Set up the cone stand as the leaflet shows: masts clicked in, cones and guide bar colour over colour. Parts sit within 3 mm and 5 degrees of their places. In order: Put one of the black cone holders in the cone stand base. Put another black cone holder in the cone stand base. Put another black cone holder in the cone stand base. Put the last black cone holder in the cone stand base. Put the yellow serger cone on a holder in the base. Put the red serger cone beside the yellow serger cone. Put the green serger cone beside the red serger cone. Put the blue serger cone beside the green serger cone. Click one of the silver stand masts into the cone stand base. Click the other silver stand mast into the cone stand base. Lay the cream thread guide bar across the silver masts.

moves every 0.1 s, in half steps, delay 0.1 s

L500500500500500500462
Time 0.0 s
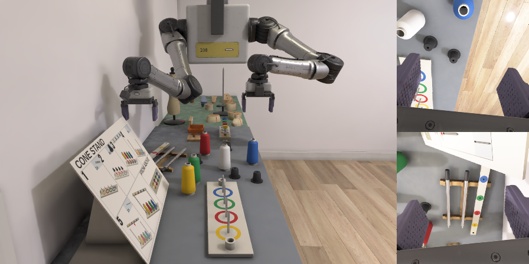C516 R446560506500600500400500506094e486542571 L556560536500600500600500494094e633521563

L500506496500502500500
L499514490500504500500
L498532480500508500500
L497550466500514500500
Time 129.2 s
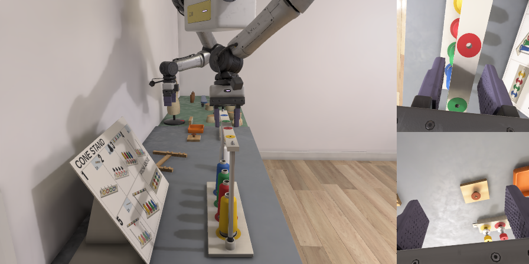C516 R460570632500600500513500599094e519505685 L518550447500596471400500502042e572450434

L485450504500500500540
L468446507500500500540
L453448511500500500540
L436454514500500500540
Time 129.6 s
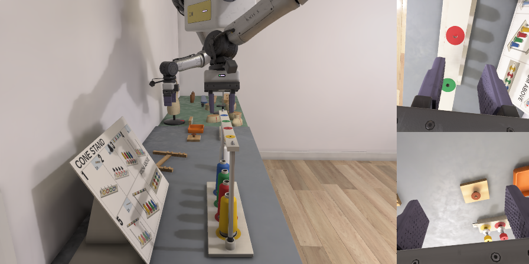C516 R460570632500600500513500599094e519505685 L511538449500596471400500502044e573448435

L427462514500500500540
L429468515500500500540
L443474513500500500532
L463484509
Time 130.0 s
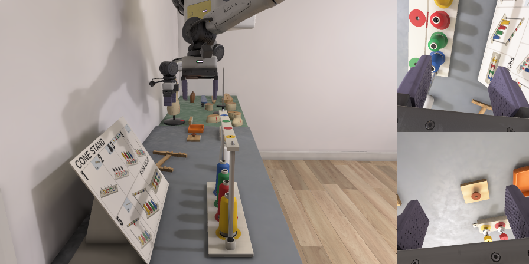C516 R460570632500600500513500599094e519505685 L497531452500596471400500502080e562451431

L476490504
hold
L497500501
hold
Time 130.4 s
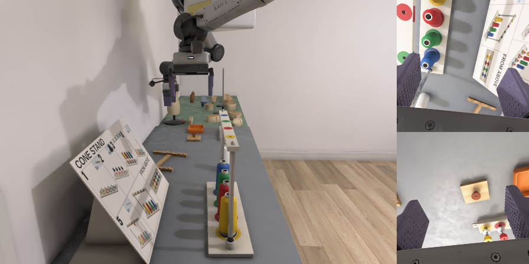C516 R460570632500600500513500599094e519505685 L494529452500596471400500502094e559451430

hold
hold
hold
hold
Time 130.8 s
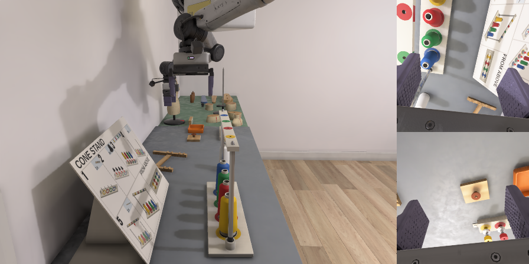C516 R460570632500600500513500599094e519505685 L494530453500596471400500502094e559451430

hold
hold
hold
hold
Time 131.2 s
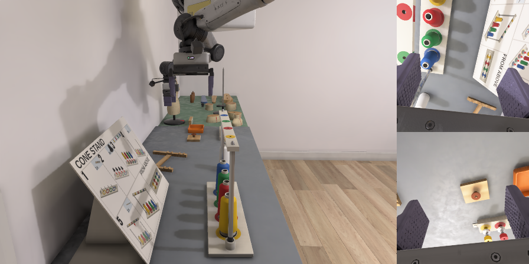C516 R460570632500600500513500599094e519505685 L494530453500596471400500502094e559451430

done
